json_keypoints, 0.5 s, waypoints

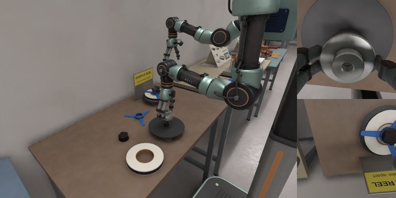R 607 -130 1115, 0 0 -100, 0 100 0, 126, tips 0 -75 146, 12 74 147, -12 74 147. L 356 236 960, 0 0 -100, 14 -99 0, 66, tips 0 44 145, 12 -39 146, -12 -39 146. Base. Camera -101 812 1424, 63 -62 -46, -71 -70 -3
{"right": {"points": [607.3, -130.2, 1235.2, 607.0, -203.4, 1115.3, 607.0, -57.3, 1115.1], "thumb": [0.0, -74.9, 145.6], "index": [11.5, 73.6, 146.7], "middle": [-11.5, 73.6, 146.7]}, "left": {"points": [356.1, 235.9, 1080.1, 362.2, 193.7, 960.0, 350.2, 278.5, 960.2], "thumb": [0.0, 43.7, 145.3], "index": [11.5, -39.5, 146.5], "middle": [-11.5, -38.7, 146.3]}, "base": [0.0, 0.0, 0.000]}

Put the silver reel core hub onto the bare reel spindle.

{"right": {"points": [607.1, -130.4, 1235.3, 606.9, -203.5, 1115.3, 606.9, -57.4, 1115.2]}, "left": {"points": [356.5, 236.1, 1068.5, 361.6, 201.3, 948.5, 351.7, 271.3, 948.6], "thumb": [0.0, 22.5, 141.9], "index": [11.5, -21.8, 143.6], "middle": [-11.5, -21.0, 143.4]}, "base": [0.0, 0.1, 0.000]}
